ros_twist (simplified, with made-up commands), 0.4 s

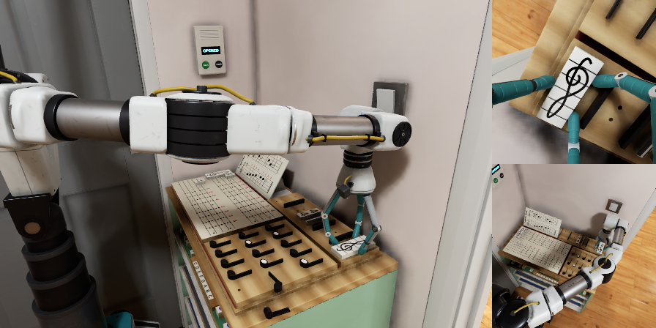R 718 -366 816, 0 -1 -100, -5 100 -1, 53, tips 0 -33 199, 28 16 200, -28 16 200. Base. Camera 280 -841 1249, 33 88 -34, 93 -37 -5

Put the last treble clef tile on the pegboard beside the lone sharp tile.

twist: {linear: {x: 0.000, y: 0.000, z: 0.000}, angular: {x: 0.00, y: 0.00, z: 0.00}}
gripper: {position: 0.017}
thumb: {thumb_x: 0.000, thumb_y: 0.043, thumb_z: -0.009}
index: {index_x: -0.045, index_y: -0.025, index_z: -0.015}
middle: {middle_x: 0.043, middle_y: -0.025, middle_z: -0.015}
cmd_vel: {linear: {x: 0.000, y: 0.000}, angular: {z: 0.000}}
